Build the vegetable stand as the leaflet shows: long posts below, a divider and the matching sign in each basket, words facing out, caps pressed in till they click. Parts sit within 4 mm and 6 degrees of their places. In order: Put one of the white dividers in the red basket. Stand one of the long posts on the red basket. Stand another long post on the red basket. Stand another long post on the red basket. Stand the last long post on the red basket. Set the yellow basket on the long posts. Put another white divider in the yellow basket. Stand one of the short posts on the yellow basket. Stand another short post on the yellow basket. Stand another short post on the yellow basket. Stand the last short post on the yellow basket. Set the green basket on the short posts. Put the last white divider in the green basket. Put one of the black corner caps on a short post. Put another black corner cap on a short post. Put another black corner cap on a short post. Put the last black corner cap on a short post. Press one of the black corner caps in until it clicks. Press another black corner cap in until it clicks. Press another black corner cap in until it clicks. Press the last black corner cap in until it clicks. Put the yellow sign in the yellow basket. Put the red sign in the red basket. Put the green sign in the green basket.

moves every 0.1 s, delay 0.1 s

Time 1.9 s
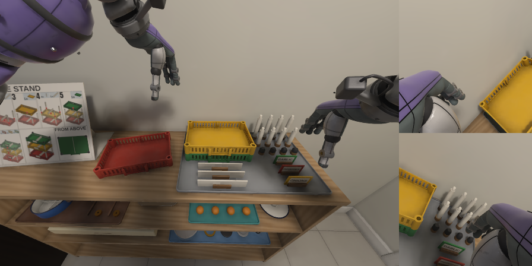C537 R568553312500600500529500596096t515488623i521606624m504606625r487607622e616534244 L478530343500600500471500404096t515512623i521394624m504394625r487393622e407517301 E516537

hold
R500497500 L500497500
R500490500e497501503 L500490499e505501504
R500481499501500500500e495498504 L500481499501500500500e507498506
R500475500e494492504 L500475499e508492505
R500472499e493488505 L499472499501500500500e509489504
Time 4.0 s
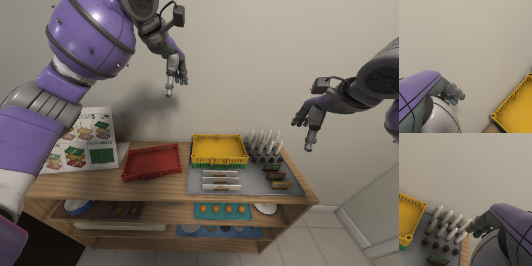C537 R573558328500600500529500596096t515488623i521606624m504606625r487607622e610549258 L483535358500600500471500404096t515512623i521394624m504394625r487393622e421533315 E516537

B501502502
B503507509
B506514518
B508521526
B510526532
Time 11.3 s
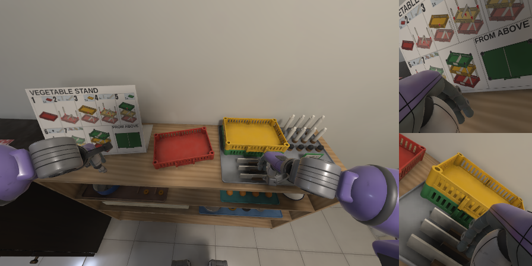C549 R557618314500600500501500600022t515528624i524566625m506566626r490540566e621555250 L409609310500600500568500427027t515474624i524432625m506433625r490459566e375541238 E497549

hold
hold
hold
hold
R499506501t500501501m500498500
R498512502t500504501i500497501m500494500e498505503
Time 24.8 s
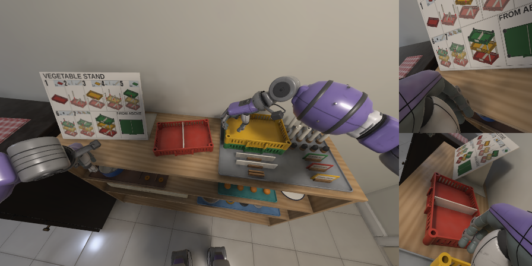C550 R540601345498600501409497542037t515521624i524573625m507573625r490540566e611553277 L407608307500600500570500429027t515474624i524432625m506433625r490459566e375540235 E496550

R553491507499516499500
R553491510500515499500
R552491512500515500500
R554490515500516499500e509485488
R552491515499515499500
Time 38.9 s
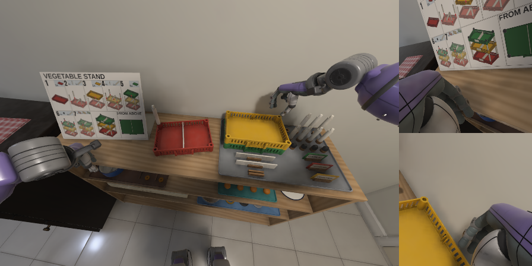C550 R584588358499600501466499594037t514521624i524573626m506573625r490540566e620538265 L407608307500600500570500429027t515474624i524432625m506433625r490459566e375540235 E496550

R554501508e501496499
R553502508500499500500
R554502509500499500500
R547507507
R541510506500499499500
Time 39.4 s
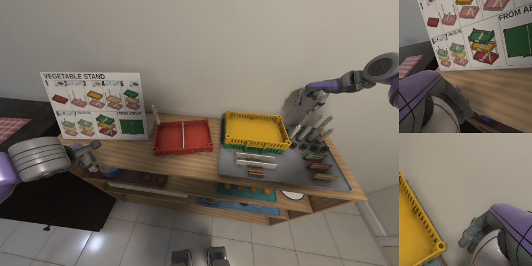C550 R613589362499600500464499593037t514521624i524573626m506573625r490540566e619538267 L407608307500600500570500429027t515474624i524432625m506433625r490459566e375540235 E496550

R528513504
R515514503
R505509502
hold
hold
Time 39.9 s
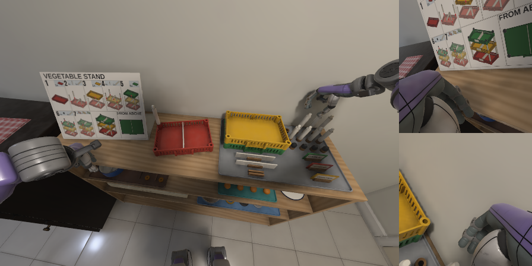C550 R623594364500600500464500593037t514521624i524573626m506573625r490540566e617540271 L407608307500600500570500429027t515474624i524432625m506433625r490459566e375540235 E496550

hold
R501508500t501506500i500494500m500495500
R501517500
R500522500i500494500m500495500
R499521500t500505500i500494500m500495500
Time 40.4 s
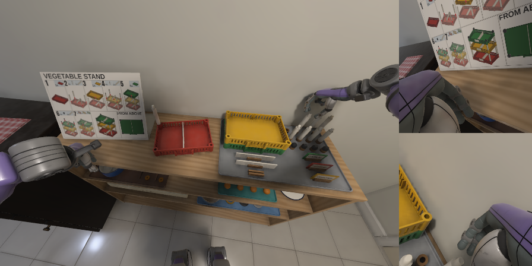C550 R623601363500600500464500593025t515527624i524567626m506567625r490540566e617543271 L407608307500600500570500429027t515474624i524432625m506433625r490459566e375540235 E496550

R500515500t500504500i500494500m500495500
R501509500t500504500i500494500m500495500
R500503500t500504500i500494500m500495500
Rt500505500i500494500m500495500
Rt500505500i500493500m500495500
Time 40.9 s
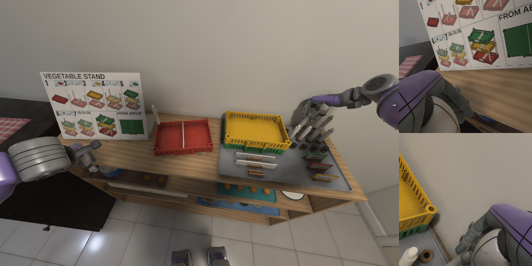C550 R623605364500600500464500593013t515532625i524559626m506560626r490540566e616544272 L407608307500600500570500429027t515474624i524432625m506433625r490459566e375540235 E496550

Rt500500499i500499500m500495500
Rt500506498i499496498m500498499
Rt501513496i498494497m500496497r500500498
Rt501515495r500500497
R500496500t502514496m500495498
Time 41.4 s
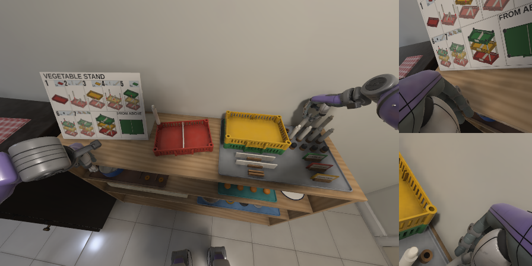C550 R623605363500600500464500593010t515534624i524557626m506559625r490540564e616544272 L407608307500600500570500429027t515474624i524432625m506433625r490459566e375540235 E496550

R500491500i499493498m500495498r500500497
R500485500m500494497r500500497
R500481500i498492497
R500477500m500493497r500500497
R499474500t502513496
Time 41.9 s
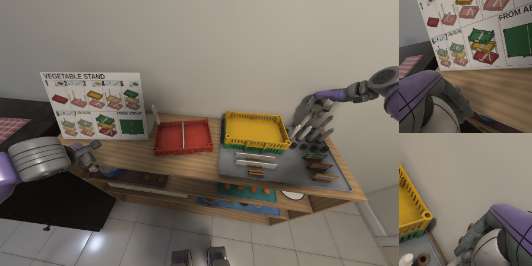C550 R623595363500600500464500593009t515533624i524557626m506559625r490540559e617542271 L407608307500600500570500429027t515474624i524432625m506433625r490459566e375540235 E496550

R495469499t502514496r500501497e504486496
R489466497
R477466494501500501500r500501498
R465471491502500501500t502515495r500501499
R455480489503501501500t503516495i498492497m499493497r500501499
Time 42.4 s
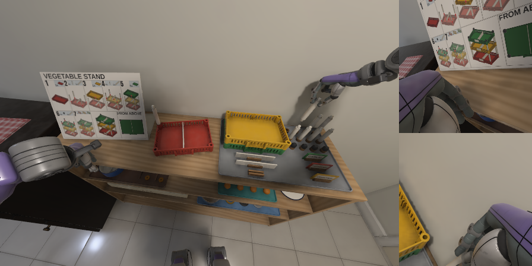C550 R614580361500600502464498593009t515534624i524557626m506559625r490542557e620535265 L407608308500600500570500429027t515474624i524432625m506433625r490459566e375540235 E496550

R450489488503501501500t503517494i498491497m499492496r500501499
R447497487503501502500
R445501486503501502500
R445503486503500502500
R444503486503500502500
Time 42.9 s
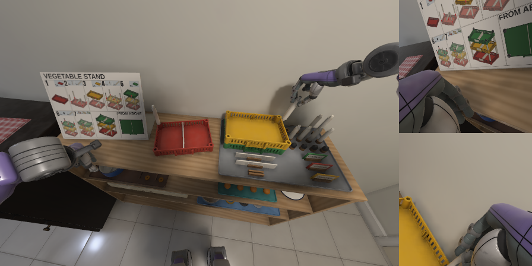C550 R586578355498600508466492594009t515534624i524557626m506559625r490543556e623534259 L407608308500600500570500429027t515474624i524432625m506433625r490459566e375540235 E496550

R446503487503501502500
R444503487503501502500
R446503487503501502500e495503514
R446503486503501502500
R446502486503501501500
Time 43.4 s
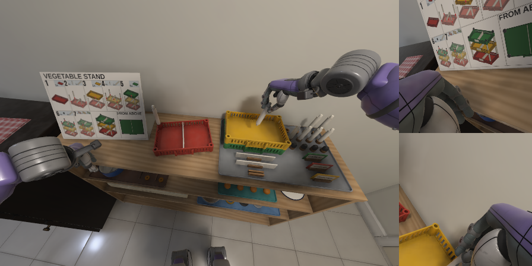C550 R557579348496599514467485593009t515534624i524557626m506559625r490543556e620536265 L407608307500600500570500429027t515474624i524432625m506433625r490459566e375540235 E496550

R447502487503501501500
R446503487503501502500
R445503487503501502500
R446503488503501501500
R446503488503501501500e466515539
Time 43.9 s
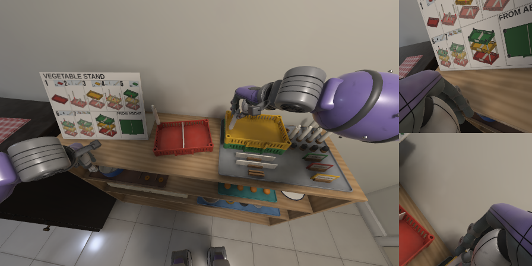C550 R528580341494598520470479593009t515534624i524557626m506559625r490543556e610544282 L407608307500600500570500429027t515474624i524432625m506433625r490459566e375540235 E496550

R445504488503501501500e461515539
R446503488503501501500e456516536
R446503486503501501500e451517533
R447503484503501501500e448515529
R447503484503501501500e445514525
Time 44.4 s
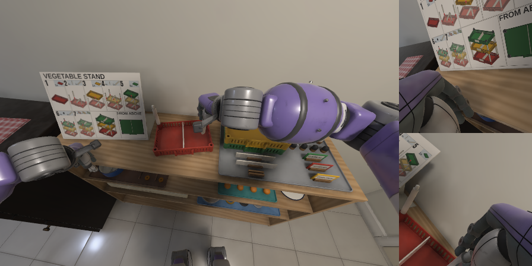C550 R499582334493596525472473592009t515534624i524557626m506559625r490543556e586553300 L407608307500600500570500429027t515474624i524432625m506433625r490459566e375540235 E496550

R446503485504500501500e442513521
R446504486504500501500e441511516
R446505487503501501500e440510511
R448506487503501502500e443509506
R450510487503501502500e447509501
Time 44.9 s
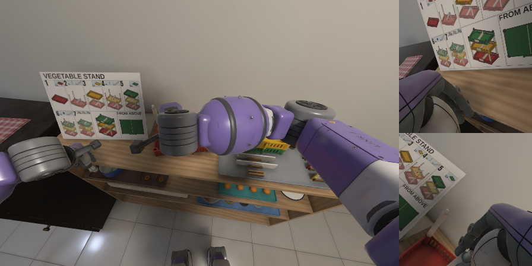C550 R471584327491594531474467591009t515534624i524557626m506559625r490543556e555558308 L407608307500600500570500429027t515474624i524432625m506433625r490459566e375540235 E496550

R455515488504501501500
R464518491
R479522494502500501500
R491520497
R498512500
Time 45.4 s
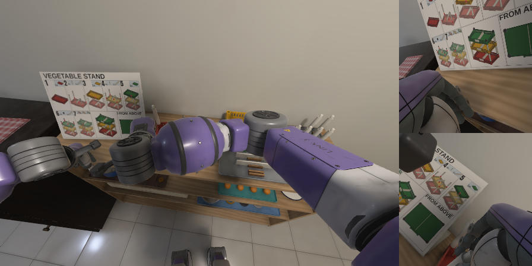C550 R455594323490593536476463590009t515534624i524557626m506559625r490543556e539564305 L407608307500600500570500429027t515474624i524432625m506433625r490459566e375540235 E496550

hold
hold
hold
R501501500t502516495i498490496
R501503501500500501500
R500505501499500501500
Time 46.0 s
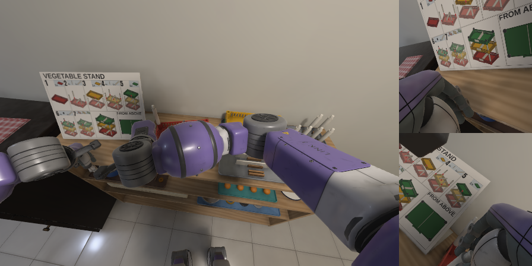C550 R455595323489593536476463590009t515534624i524556626m506559625r490543556e539565305 L407608307500600500570500429027t515474624i524432625m506433625r490459566e375540235 E496550

R500505501
R500503500
R500502499
R501501498
R501501498e501498501
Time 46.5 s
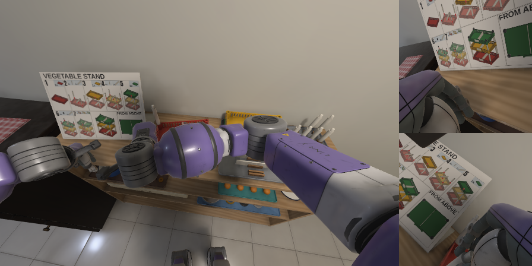C550 R455597323489593535476463590009t515534624i524556625m506559625r490543556e539566304 L407608307500600500570500429027t515474624i524432625m506433625r490459566e375540235 E496550

R501501498e501498501
Re500499500
R500500500499500500500
R499500503496500500500
R498500505494500499500
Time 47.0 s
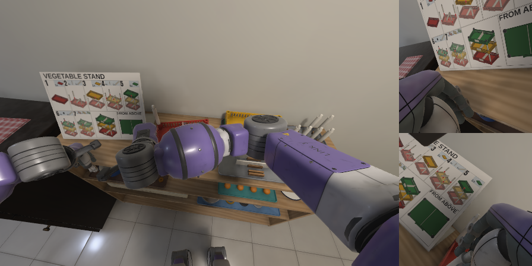C550 R455597323489594533476465591009t515534624i524556625m506559625r490543556e540566305 L407608307500600500570500429027t515474624i524432625m506433625r490459566e375540235 E496550

R498499507494500498500
R498498507494500498500
R498499506494500498500
R498500506494500499500
R498500507495500499500
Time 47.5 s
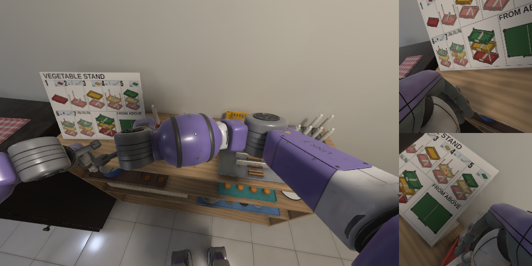C550 R454597326492597522475477594009t515534624i524556625m506559625r490543556e539564305 L407608307500600500570500429027t515474624i524432625m506433625r490459566e375540235 E496550

R499500507495500499500
R498500506495500498500
R498500506494500498500
R498501506494500499500t503517494m500493497
R499501507495500499500
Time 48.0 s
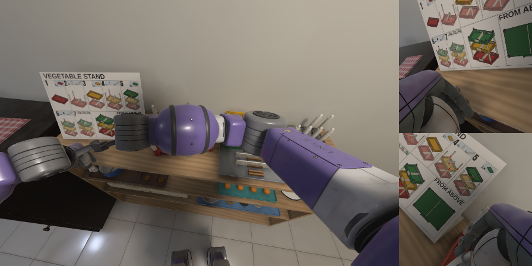C550 R453598329495599512475487596009t515534624i524556625m506559625r490543556e538563306 L407608307500600500570500429027t515474624i524432625m506433625r490459566e375540235 E496550

R499502507495500499500e498494502
R498502506495500499500
R498502505495500499500
R499502505496500499500
hold
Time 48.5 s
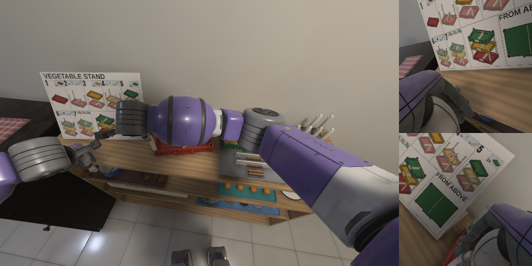C550 R453599332497600503474496597009t515534624i524556625m506559625r490543556e536561306 L407608307500600500570500429027t515474624i524432625m506433625r490459566e375540235 E496550

hold
Rt503516495
R500501500500500500500t502508498i499495499m500497499
Rt500499500i500501500m500501500
hold
R500501500t500499500i500502500m500502500
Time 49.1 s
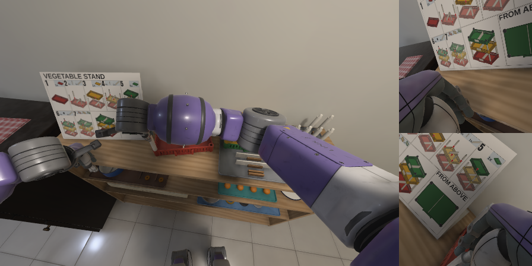C550 R453599332497600503474497597012t515532624i525558626m506560625r490543556e536561306 L407608307500600500570500429027t515474624i524432625m506433625r490459566e375540235 E496550

Rt500498500i500502500m500502500
Rt500497500i500503500m500503500
Rt500491500i499511499m500509500r500499504
R500498500t500490500i499513500m500511500r500499505
R500489500r500499506
R501479500i500505500r500499505
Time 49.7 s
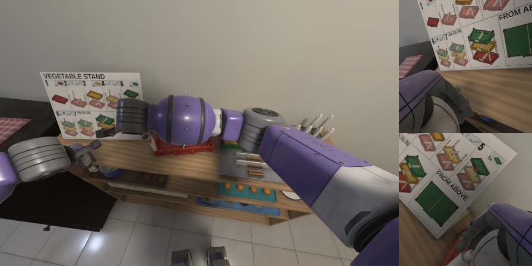C550 R453599332497600503474497597032t515523624i524570626m506571625r490542560e536561306 L407608307500600500570500429027t515474624i524432625m506433625r490459566e375540235 E496550

R506474501r500499505
R514476503m501500500
R530483506499501499500
R544491508499503499500e538497505
R551496508500503500500e546499502
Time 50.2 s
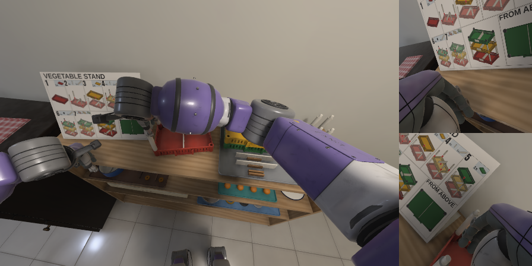C550 R462588334498600502475497597037t515521624i524573625m507573625r490541565e546557309 L407608307500600500570500429027t515474624i524432625m506433625r490459566e375540235 E496550

R552498508500503500500e548500498
R553499509e549500494
R553501509499502499500e549500491
R553501509499503499500e548498488
R553501509499503499500e548497484
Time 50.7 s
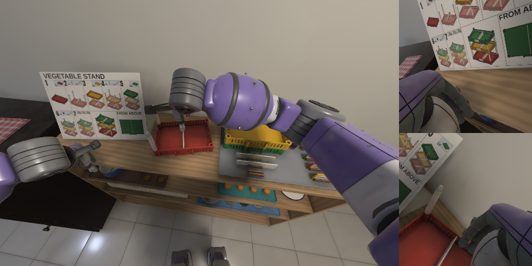C550 R490587338498600502480498598037t515521624i524573625m507573625r490541565e572557305 L407608307500600500570500429027t515474624i524432625m506433625r490459566e375540235 E496550

R553500509500503500500e546495481
R553500509500503500500
R552500509
R554501509499503499500
R553501508
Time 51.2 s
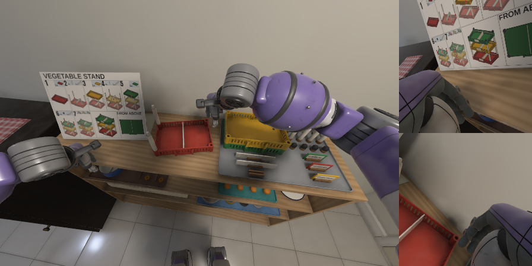C550 R518587343498600502485498599037t515521624i524573625m507573625r490541565e596554293 L407608307500600500570500429027t515474624i524432625m506433625r490459566e375540235 E496550

R553500509500503500500
R553500509500503500500e533485470
R552500509500503499500
R553500509500503499500
R554501509499503500500
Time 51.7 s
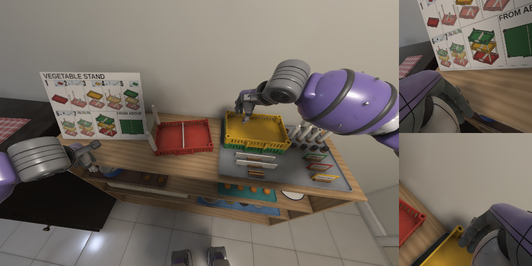C550 R546587347499600502490498599037t515521624i524573625m507573625r490541565e612547277 L407608307500600500570500429027t515474624i524432625m506433625r490459566e375540235 E496550

R553501509
R553501509500502500500
R552500509500503499500
R553500509500503499500
R552500508500503500500
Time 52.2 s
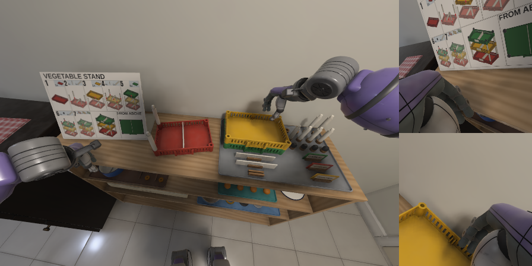C550 R574588352499600501494499600037t515521624i524573625m507573625r490541565e620541265 L407608307500600500570500429027t515474624i524432625m506433625r490459566e375540235 E496550

R553500508500503500500
R554500509500503500500
R552501509500503500500
R554501509500503499500
R553501509500503499500
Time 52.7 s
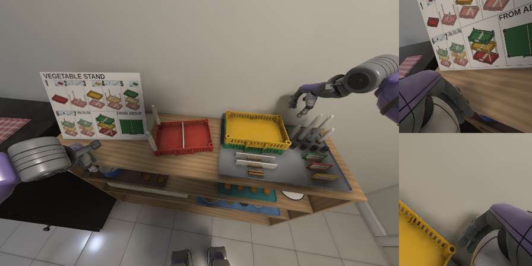C550 R602588357499600500500500600037t515521624i524573625m507573625r490541565e622539260 L407608307500600500570500429027t515474624i524432625m506433625r490459566e375540235 E496550

R553502509
R551504509500502499500e497501507
R547506508500503499500e496502510
R539508506500503499500e496504511
R527513504e496506509
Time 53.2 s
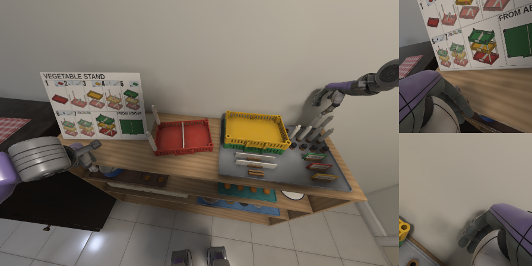C550 R631590361500600500505500600037t515521624i524573625m507573625r490541565e621540264 L407608307500600500570500429027t515474624i524432625m506433625r490459566e375540235 E496550

R514514503500501499500e497505505
R505509501
R501504500500501500500
hold
hold
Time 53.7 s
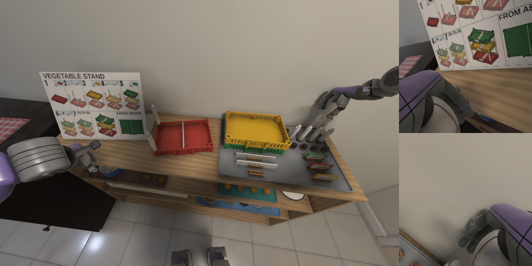C550 R634594361500600500506500600037t515521624i524573625m507573625r490541565e620541265 L407608307500600500570500429027t515474624i524432625m506433625r490459566e375540235 E496550

R500508500t500503500i500497500m500497500
R500516501t500505500i500495500m500495500
R500521501t500505500i500495500
R500521500t500504500i500495500m500495500
R499516500t500504500i500495500m500495500
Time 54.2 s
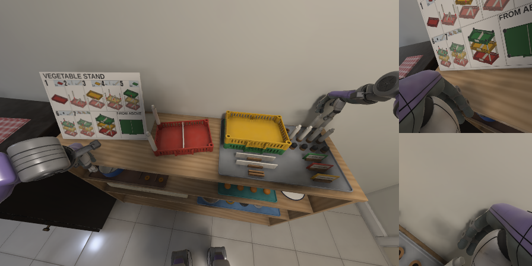C550 R634601362500600500506500600028t515525624i524568625m507568625r490541565e619544266 L407608307500600500570500429027t515474624i524432625m506433625r490459566e375540235 E496550

R500509500t500504500i500495500m500495500
Rt500504500i500495500m500495500
Rt500504500i500495500m500495500
Rt500504500i500495500m500495500
Rt500504500i500495500m500495500
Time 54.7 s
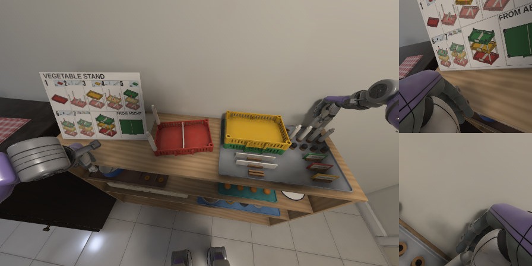C550 R634604362500600500506500600015t515531624i524560626m507560625r490541565e619545266 L407608307500600500570500429027t515474624i524432625m506433625r490459566e375540235 E496550

Rt500499500i500494500m500495500
Rt500505499i499498499m499498499
R500500500t501512496i498496498m499497497r500500498
R500496500t502520493i498495497m499495496r500500497
R500491500i498493497m500493497
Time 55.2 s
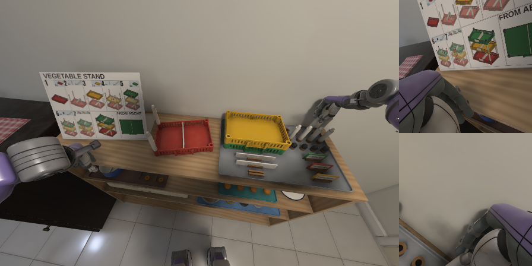C550 R634604362500600500506500600011t515533624i524558626m506558625r490541564e619544266 L407608307500600500570500429027t515474624i524432625m506433625r490459566e375540235 E496550

R500485500t501516495i499491497r500500497
R500481500m500492497r500500497
R499477500
R496475499500499500500r500500497
R487471497501496500500
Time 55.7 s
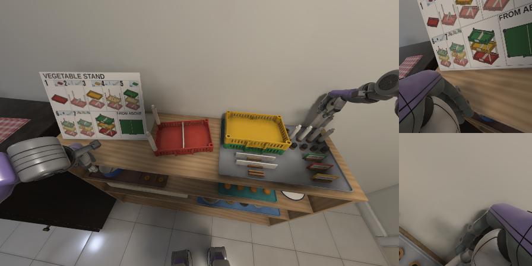C550 R634595362500600500506500600009t515534624i525558625m506558625r490541560e620541265 L407608307500600500570500429027t515474624i524432625m506433625r490459566e375540235 E496550

R477469495502493501500
R465471493503490502500r500501498
R456477491503488503500
R450482489504486503500
R449487489504485503500r500501499
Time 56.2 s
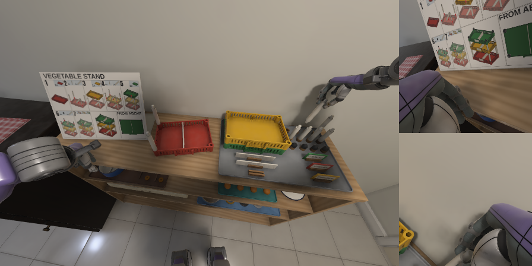C550 R615580358497600506487494599009t515534624i525558625m506558625r490542557e623536258 L407608307500600500570500429027t515474624i524432625m506433625r490459566e375540235 E496550

R446489489504484503500
R446490490504485504500
R447491493504485504500
R445491496505484504500
R446491499505484503500e496503512
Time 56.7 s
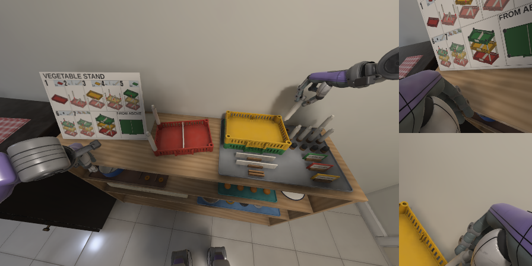C550 R589575354490599511463486592009t515534624i525558625m506558625r490542556e624536256 L407608307500600500570500429027t515474624i524432625m506433625r490459566e375540235 E496550

R445490502504484503500
R446489506504484503500i497490496r500501500
R447492508504485503500
R448490512505485504500
R449490515505485503500
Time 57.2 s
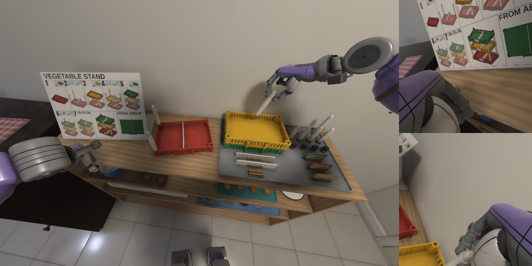C550 R560570357481597515440477576009t515534624i524558625m506557625r490543556e618541269 L407608307500600500570500429027t515474624i524432625m506433625r490459566e375540235 E496550

R450491518504486503500
R450493519504486503500e473509537
R451499519505486503500e471509535
R452506520505485503500e468513533
R459519517504487503500e470517526
